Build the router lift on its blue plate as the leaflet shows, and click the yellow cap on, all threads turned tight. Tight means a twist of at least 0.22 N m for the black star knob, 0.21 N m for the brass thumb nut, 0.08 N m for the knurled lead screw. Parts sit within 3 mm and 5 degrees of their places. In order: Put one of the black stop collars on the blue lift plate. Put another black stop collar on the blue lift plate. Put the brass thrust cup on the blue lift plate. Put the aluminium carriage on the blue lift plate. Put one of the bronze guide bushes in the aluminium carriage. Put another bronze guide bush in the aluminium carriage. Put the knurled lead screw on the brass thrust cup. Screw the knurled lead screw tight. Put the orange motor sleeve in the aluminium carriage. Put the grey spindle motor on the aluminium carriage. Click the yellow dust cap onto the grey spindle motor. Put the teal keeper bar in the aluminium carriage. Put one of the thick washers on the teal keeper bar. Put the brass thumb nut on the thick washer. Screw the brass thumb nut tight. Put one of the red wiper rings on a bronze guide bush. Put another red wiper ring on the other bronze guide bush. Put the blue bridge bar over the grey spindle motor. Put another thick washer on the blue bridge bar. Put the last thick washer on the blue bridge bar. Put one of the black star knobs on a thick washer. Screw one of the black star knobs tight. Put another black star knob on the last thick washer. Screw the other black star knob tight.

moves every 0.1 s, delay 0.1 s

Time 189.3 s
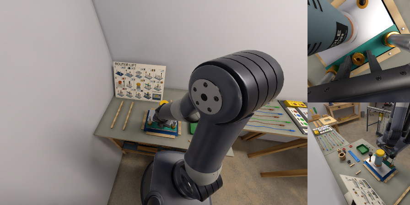C552 R515659332504598520597501476039e530527285 E509552

R501499500497445487500
R501499500497445486500
R500500500497444486500
R501500499496444486500
R501500499495444486500
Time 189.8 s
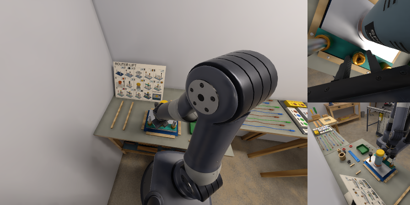C552 R515659332508598520574481565039e529527285 E509552

R501499500496444485500
R501499500498444484500
R501500500500444485500
R501500500500444486500
R501499500500445486500
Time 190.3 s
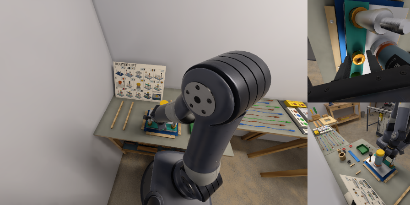C552 R515659333513596527461480590039e527527284 E509552

R501499500500447486500
R500499500499448486500
R500500500499448487500
R500500500498451488500
R501500499498454489500
